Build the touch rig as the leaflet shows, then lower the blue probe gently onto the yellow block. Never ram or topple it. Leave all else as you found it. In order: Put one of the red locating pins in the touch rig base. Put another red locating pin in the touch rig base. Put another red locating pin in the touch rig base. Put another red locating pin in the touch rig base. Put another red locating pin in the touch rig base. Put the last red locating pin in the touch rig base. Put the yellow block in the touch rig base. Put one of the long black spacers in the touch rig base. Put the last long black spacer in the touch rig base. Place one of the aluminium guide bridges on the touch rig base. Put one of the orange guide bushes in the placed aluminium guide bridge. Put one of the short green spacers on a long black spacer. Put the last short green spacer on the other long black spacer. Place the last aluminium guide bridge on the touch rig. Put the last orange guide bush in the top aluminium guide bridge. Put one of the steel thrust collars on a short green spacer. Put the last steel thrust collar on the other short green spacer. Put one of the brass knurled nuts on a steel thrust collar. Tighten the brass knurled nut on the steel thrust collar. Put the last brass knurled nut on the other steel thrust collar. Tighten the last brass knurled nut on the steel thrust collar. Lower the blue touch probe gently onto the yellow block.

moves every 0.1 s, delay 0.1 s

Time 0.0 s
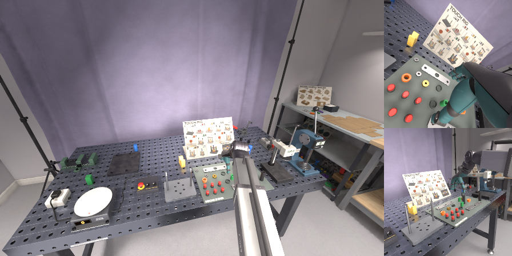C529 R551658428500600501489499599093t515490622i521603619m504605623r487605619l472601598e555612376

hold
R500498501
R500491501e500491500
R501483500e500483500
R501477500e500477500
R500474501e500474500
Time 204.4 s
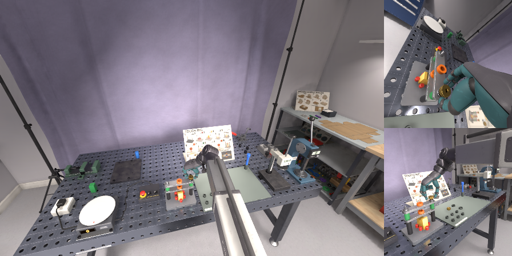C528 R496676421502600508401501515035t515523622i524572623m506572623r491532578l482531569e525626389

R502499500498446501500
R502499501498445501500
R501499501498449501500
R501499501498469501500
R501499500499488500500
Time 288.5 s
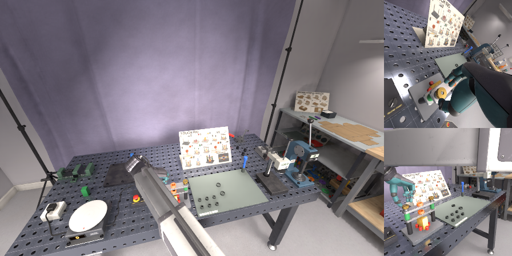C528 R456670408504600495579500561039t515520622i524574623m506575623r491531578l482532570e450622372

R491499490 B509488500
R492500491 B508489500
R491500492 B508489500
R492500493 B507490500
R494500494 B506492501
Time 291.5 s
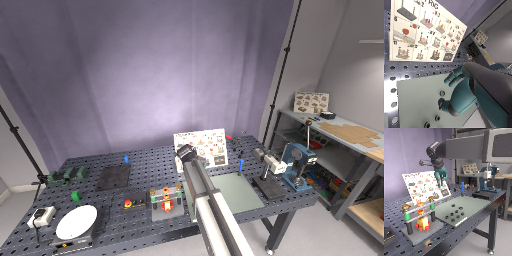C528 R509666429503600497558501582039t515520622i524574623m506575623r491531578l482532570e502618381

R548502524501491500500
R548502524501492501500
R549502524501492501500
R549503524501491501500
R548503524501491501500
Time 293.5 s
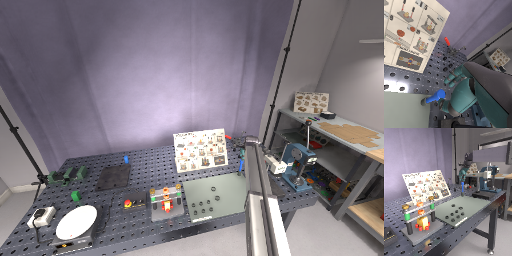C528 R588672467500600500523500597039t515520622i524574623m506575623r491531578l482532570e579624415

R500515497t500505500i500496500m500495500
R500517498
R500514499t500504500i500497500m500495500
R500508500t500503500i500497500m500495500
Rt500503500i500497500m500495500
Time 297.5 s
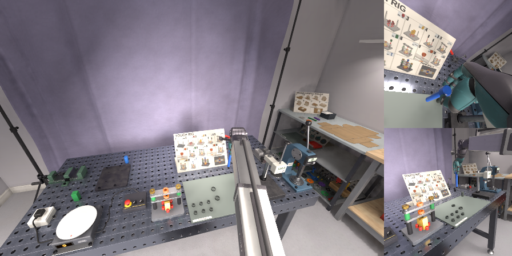C528 R557650453500600501523499597019t515529622i524563623m506562623r492528564l483531557e552605400

R454485479
R455486480
R454487480
R453488479
R454488479
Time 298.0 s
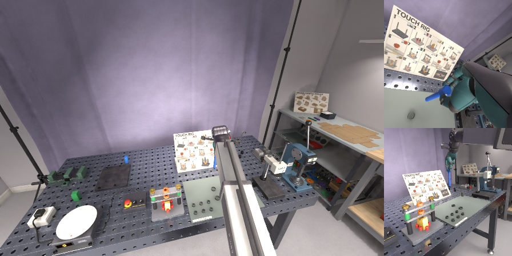C528 R532643441500600501523499597019t515529622i524563623m506562623r492528564l483531557e531599389

R453488478
R454490478
R455491478
R455492478
R455493477499499500500
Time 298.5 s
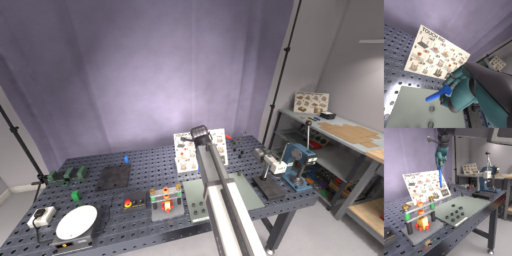C528 R506637428500600501523499597019t515529622i524563623m506562623r492528564l483531557e509594377

R454495476499498500500
R454496475500497500500
R455497475500497500500
R456500474499496501500
R457503474499496501500
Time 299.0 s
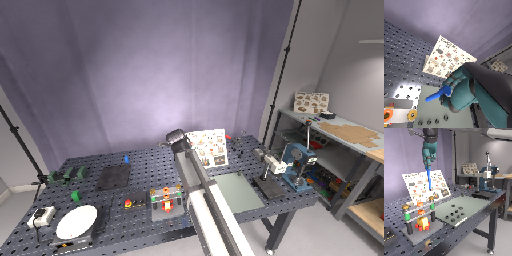C528 R483635415501600501519499598019t515529622i524563623m506562623r492528564l483531557e493593367

R460506474500496501500
R465509475500497501500
R475510481499498500500
R484508487499498500500
R493504494
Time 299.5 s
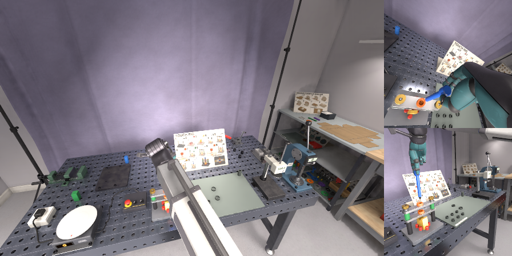C528 R463640402501600500513499599019t515529622i524563623m506562623r492528564l483531557e477597353

hold
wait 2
R501500501
hold
hold
R502504500
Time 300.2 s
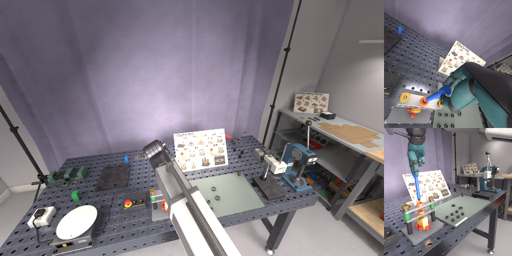C528 R463640401500600500512500599019t515529622i524563623m506562623r492528564l483531557e476597353

R502509500
R501512500
R501513500
R501516501
R501518501
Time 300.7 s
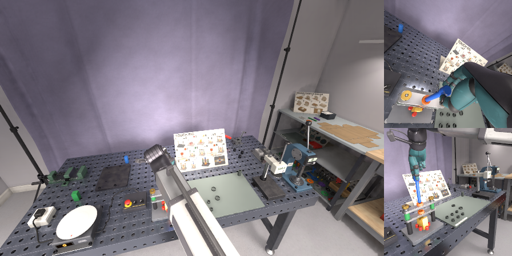C528 R463646401500600500512500599019t515529622i524563623m506562623r492528564l483531557e477601352

R501519501
R501520501
R501519501
R502519500
R501519501i498492498m499489495r500501498
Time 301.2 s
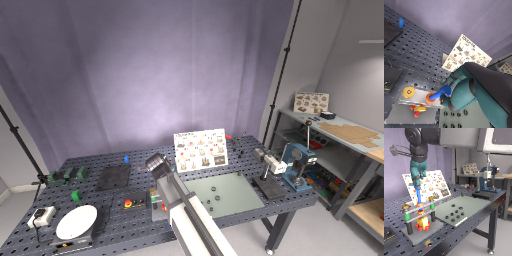C528 R463657401500600500512500599019t515529622i524563623m506562623r492528564l483531557e477610352

R501518501
R501515501
R501511501
hold
R501501500
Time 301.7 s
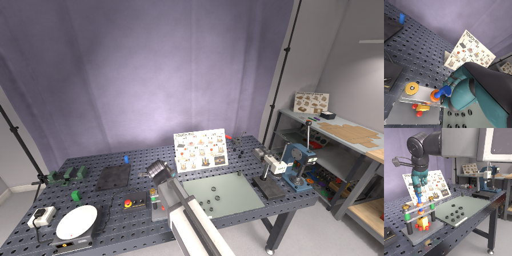C528 R463665401500600500512500599018t515529622i523563623m506562623r492529564l483531556e477617352

hold
hold
hold
R501500501
R501501501
hold
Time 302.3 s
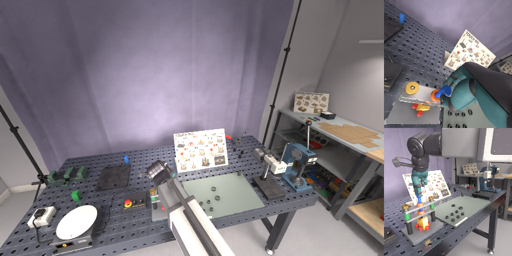C528 R463665401500600500512500599018t515529622i523563623m506562623r492529564l483531556e477618352

R501501501
R501502501
hold
hold
hold
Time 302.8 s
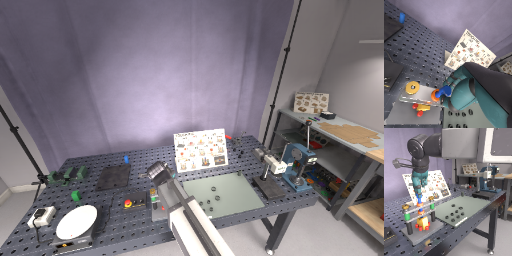C528 R463666401500600500512500599018t515529622i523563623m506562623r492529564l483531556e477619352

R501501501t500516495
hold
R501501501
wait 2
Rt500508498i500496499m500495498r500500499
Rt501500500i501500500m500499500r500500501l500500501
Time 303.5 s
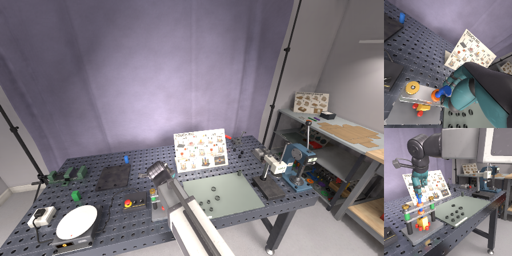C528 R463666401500600500512500599018t515529622i523563623m506562623r492529564l483531556e477619352

Rt500499500i500501500m500501500r499500500l499500500
Rm500501500r500500499l500500499
Rt499500500i499501500m500501500r500500499l501500500
Rt500499500i500502500m500501500l501500500
Rt500495500i500506500m500506500r500500501l500500501
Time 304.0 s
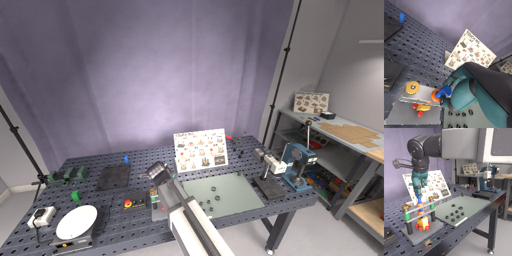C528 R463667401500600500512500599022t515527622i523564623m506564623r492529564l482531556e477619352

Rt500492499i500508500m500511499r500499505l500499505
Rt500495500m500509500r499501509l500500509
Rt500498500i500504500r499501507l500501510
Rt500501500r499501505l500502506
Rm501500500r500501503l500501504
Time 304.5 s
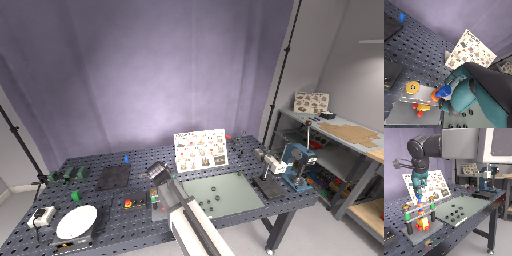C528 R463667401500600500512500599038t515520622i523573623m506574623r492529572l482531564e477619352

Rr500501503
Rr500501503l500501502
Rl500501502
Rr500501502l500501502
hold
Rt500496500i500504500m500504500
Rt500493500i500508500m500507500l500500502
R501495501t500489500i500511500m500510500
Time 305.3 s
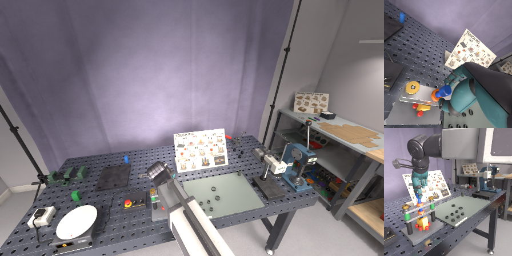C528 R463667401500600500512500599041t515520622i524575623m507576623r492531578l482533569e477619352

R501489501t500488500i500511500m500511500l500500501
R506485501t500490500i500510500m500510500
R514483501
R521484502
R525486502
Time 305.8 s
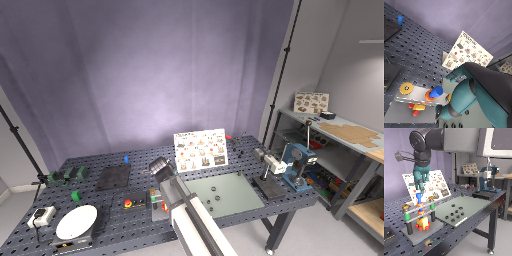C528 R468659401500600500512500599069t515506622i524590623m507590623r492531578l482532570e481612352

R528488502
R528488502
R528488502
R529488502
R529488502
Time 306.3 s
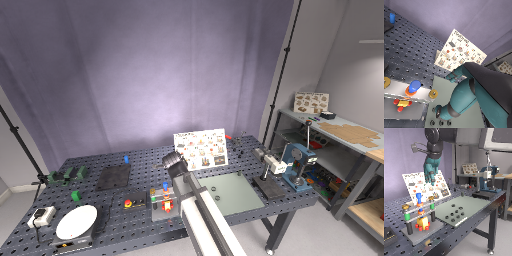C528 R481653402500600500512500599070t515506622i524590623m507590623r492531578l482532570e491608352

R528489502
R528489502
R528488503
R526489502
R521492502
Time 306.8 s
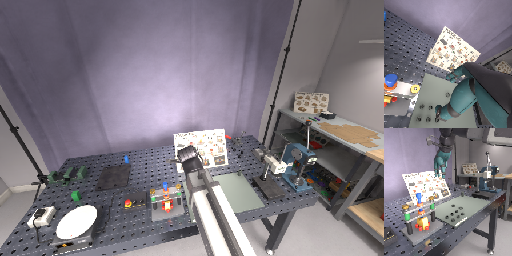C528 R498646402500600500512500599070t515506622i524590623m507590623r492531578l482532570e506602352

R513495501
R506498501
hold
hold
R501500501
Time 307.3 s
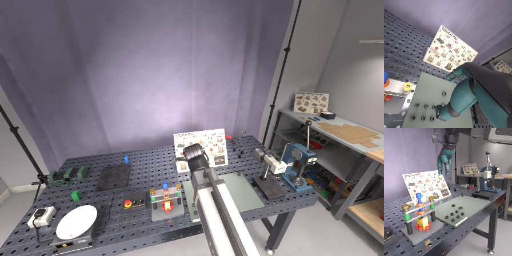C528 R501644402500600500512500599070t515506622i524590623m507590623r492531578l482532570e509601352

hold
hold
hold
hold
hold
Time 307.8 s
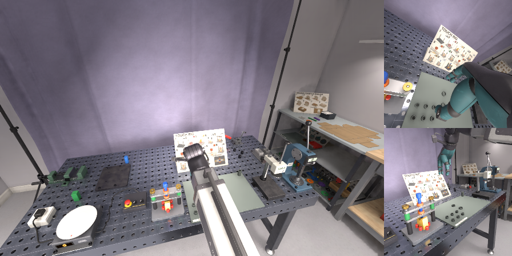C528 R501644402500600500512500599070t515506622i524590623m507590623r492531578l482532570e509601352

done
